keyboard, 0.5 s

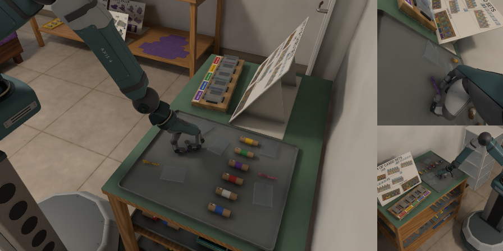R 0 692 623, 5 97 -24, 97 0 23, 9, tips 17 30 107, 18 64 108, 7 44 74. Base. Camera 694, 0 68 73, 100 0 0

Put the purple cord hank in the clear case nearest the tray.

> f1 x7 thumb 0 5 -1 index 0 -5 -1
